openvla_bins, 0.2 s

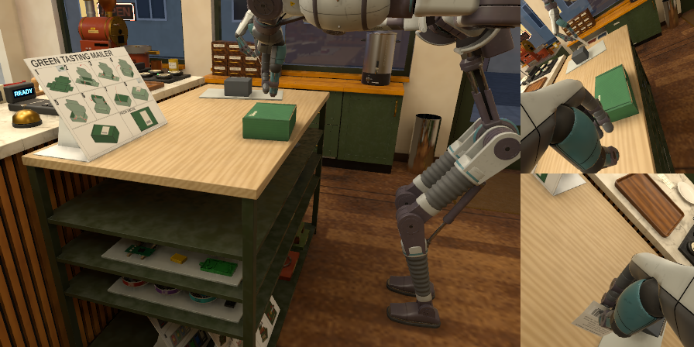R -22 -517 1634, 41 84 35, -91 36 19, 0, tips 21 49 153, 30 65 155, 6 67 154. L 33 -230 1021, -1 92 39, 6 39 -92, 25, tips 22 -35 153, 30 -81 155, 6 -80 155. Base. Camera 1240, 1 -92 -39

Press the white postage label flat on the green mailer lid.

135 137 109 132 88 109 1 128 128 128 128 128 128 128 128 128 128 128 128 128 128 128 53 128 128 128 128 128 128 128 128 128 128 128 128
